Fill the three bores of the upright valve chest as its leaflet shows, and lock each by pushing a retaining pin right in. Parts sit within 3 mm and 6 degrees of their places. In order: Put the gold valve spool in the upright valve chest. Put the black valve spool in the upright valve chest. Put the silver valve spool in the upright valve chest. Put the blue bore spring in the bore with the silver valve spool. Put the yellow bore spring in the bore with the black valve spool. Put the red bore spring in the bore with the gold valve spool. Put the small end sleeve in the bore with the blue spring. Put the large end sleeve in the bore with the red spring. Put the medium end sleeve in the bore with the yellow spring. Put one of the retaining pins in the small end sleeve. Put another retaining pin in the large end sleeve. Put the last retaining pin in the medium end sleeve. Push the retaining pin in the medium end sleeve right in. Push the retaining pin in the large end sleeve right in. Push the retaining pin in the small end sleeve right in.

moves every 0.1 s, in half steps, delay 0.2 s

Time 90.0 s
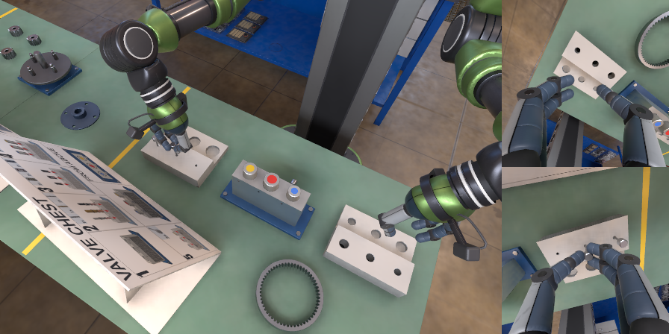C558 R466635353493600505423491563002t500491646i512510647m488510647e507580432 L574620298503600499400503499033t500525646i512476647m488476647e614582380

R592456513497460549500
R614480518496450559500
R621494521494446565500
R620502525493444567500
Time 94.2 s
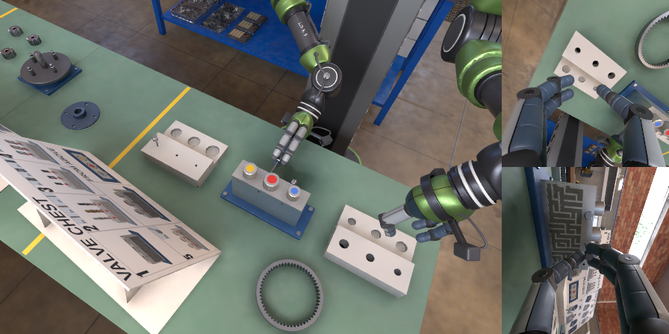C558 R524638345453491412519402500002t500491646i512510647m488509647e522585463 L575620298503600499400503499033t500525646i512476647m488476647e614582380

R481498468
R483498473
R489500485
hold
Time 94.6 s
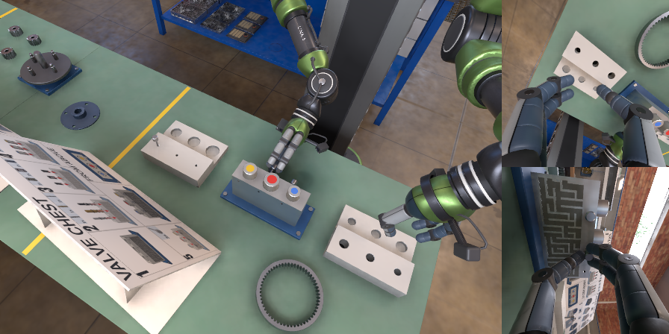C558 R521638340453491412519402500002t500491646i512510647m488509647e523585461 L575620298503600499400503499033t500525646i512476647m488476647e614582380

R499498497
hold
hold
Rt500503499i500498499m500498499
R500498500t500498499i500502499m500502499
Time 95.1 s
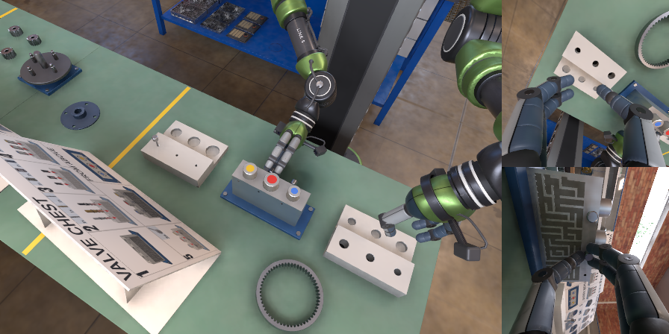C558 R520638339453491412519402500002t500491646i512510647m488509647e524585459 L575620298503600499400503499033t500525646i512476647m488476647e614582380

Rt500492500i500506500m500507500
Rt500491500i500507500m500508500
R499500502t500491500i500507500m500508500
R501500507t500492501i500504500m500504500
R511502526t500494500m500501500
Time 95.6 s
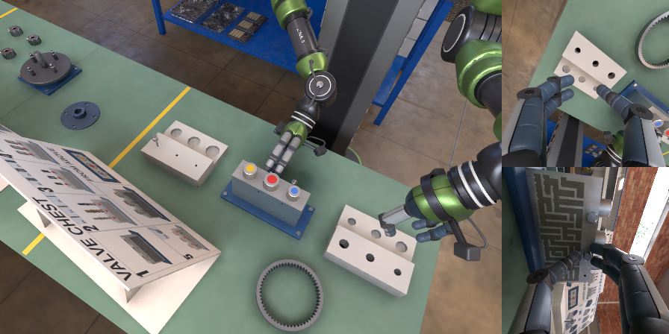C558 R520638338453491412519402500013t500485645i512515647m488516647e524585459 L575620298503600499400503499033t500525646i512476647m488476647e614582380

R522502551500504496500
R516496570502516481500t500501500
R498486575503530462500
R477476564505542448500t500503500
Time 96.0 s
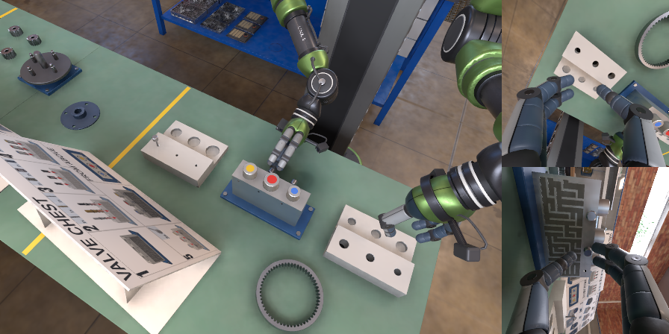C558 R522638343452492413518402499023t500478645i512518647m488518647e523585461 L574620298503600499400503499033t500525646i512476647m488476647e614582380

R459472550505550441500
R451470538505552437500
R447468532505554437500
R444468528506552435500
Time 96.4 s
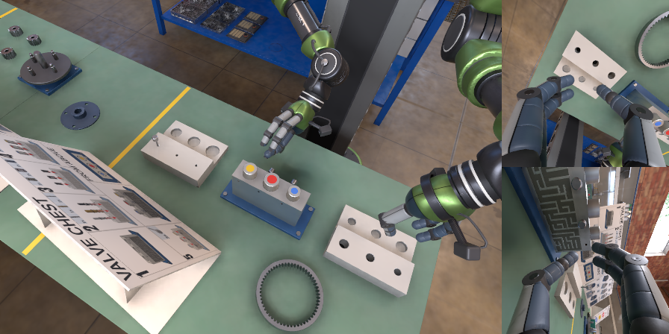C558 R518635353434510425491401496020t500481645i512518647m488518647e520584467 L575620298503600499400503499033t500525646i512476647m488476647e614582380

R440468529506552435500
R433470526506552435500
R427472523505554437500
R419476517505554437500
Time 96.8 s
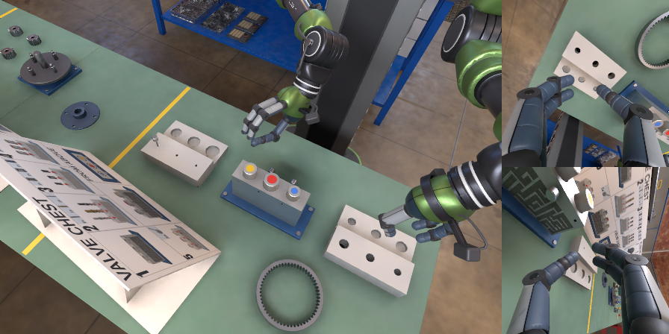C558 R507631358424541450452412501020t500481645i512518647m488518647e522584470 L575620298503600499400503499033t500525646i512476647m488476647e614582380

R412480512505554437500
R401486508506552435500
R392490504506552435500
R383494500506552435500
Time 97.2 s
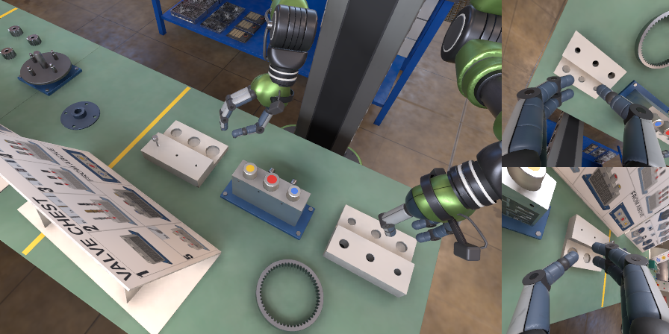C558 R496629361430565471429431515020t500481645i512518647m488518647e525584467 L575620298503600499400503499033t500525646i512476647m488476647e614582380

R377496497507552438500
R373498496507552438500
R371500497507552438500
R371504497506554435500
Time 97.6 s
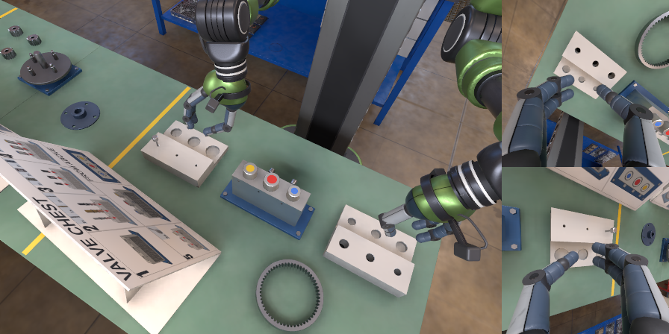C558 R478629361452587491416458535020t500481645i512518647m488518647e524585454 L575620298503600499400503499033t500525646i512476647m488476647e614582380

R376510499506552440500
R404530500505540452500
R438550504503526468500
R471558503
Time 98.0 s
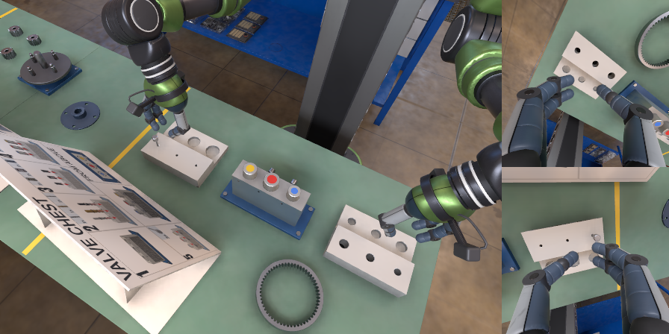C558 R459631360484599503420485558020t500481645i512518647m488518647e510582437 L574620298503600499400503499033t500525646i512476647m488476647e614582380

R489552504
R499534502
hold
hold
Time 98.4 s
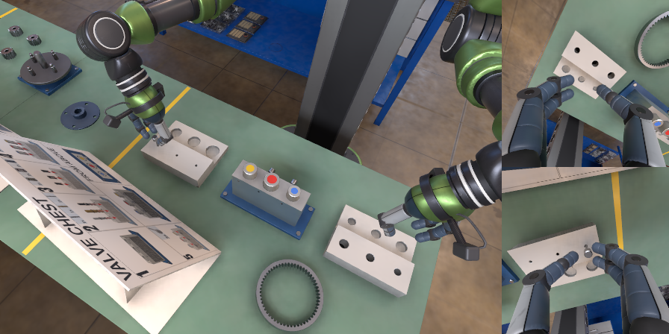C558 R453640361495600505423493564020t500481645i512518647m488518647e502579432 L574620298503600499400503499033t500525646i512476647m488476647e614582380

hold
hold
hold
Rt500505500i500495500m500495500
hold
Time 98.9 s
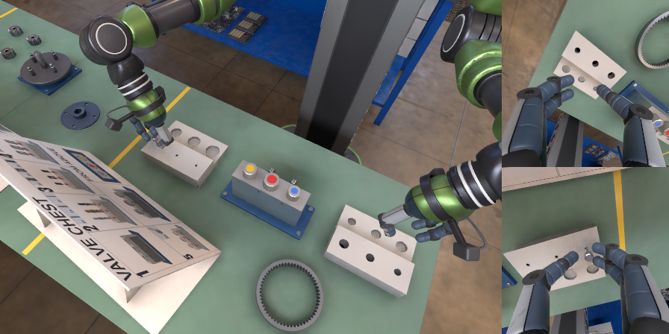C558 R453641360494600505423492564020t500481645i512518647m488518647e502579432 L574620298503600499400503499033t500525646i512476647m488476647e614582380

Ri500495500m500494500
Rt500505500i500495500m500494500
Rt500505500i500495500m500494500
Rt500505500i500495500m500494500
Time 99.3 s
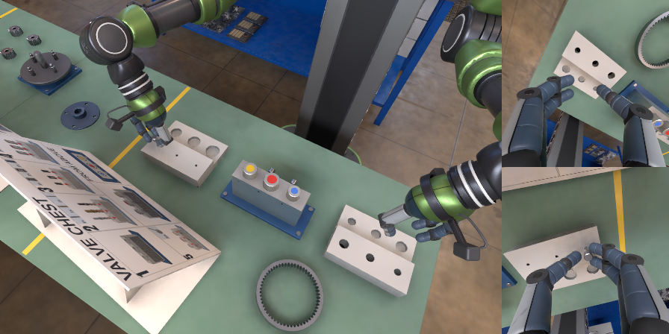C558 R453641360494600505423492564009t500486645i512513647m488512647e502579432 L574620298503600499400503499033t500525646i512476647m488476647e614582380

Rt500499500i500494500m500494500
Rt500503499i500497499m500498499
R501486503t500504498i500498498
R502464501t500506498i500497498m500497498
